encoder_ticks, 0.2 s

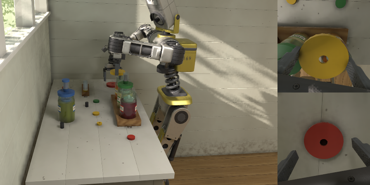R joints 65 95 -96 106 -97 60 -93, 289 -482 55, 0 0 -100, 96 29 0, 110. L joints 97 -4 -91 99 -83 87 91, 300 -103 227, 0 1 -100, -21 -98 -1, 90. Torso joints 456. Base. Camera 518 1670 750, -19 -92 -34, -98 18 5
2789,3128,957,3258,943,2732,985,110,3157,2002,1009,3173,1103,3043,3078,90,456,0,0,2048

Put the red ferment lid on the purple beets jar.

2789,3128,957,3259,943,2733,985,110,3141,1937,995,3165,1085,3021,3123,80,456,0,0,2048
